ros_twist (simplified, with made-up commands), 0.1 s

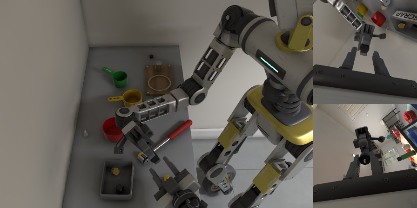R 500 5 180, 0 98 17, -45 16 -88, 24. L 500 49 188, -2 -98 -17, 89 6 -44, 40. Base. Camera 749 478 991, -33 -59 -73, -88 48 0

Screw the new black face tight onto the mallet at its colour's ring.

right_twist: {linear: {x: 0.000, y: 0.000, z: 0.000}, angular: {x: 0.00, y: 0.00, z: 0.00}}
right_gripper: {position: 0.000}
left_twist: {linear: {x: 0.003, y: -0.079, z: -0.018}, angular: {x: 0.00, y: 0.00, z: 0.00}}
left_gripper: {position: 0.040}
cmd_vel: {linear: {x: 0.000, y: 0.000}, angular: {z: 0.00}}
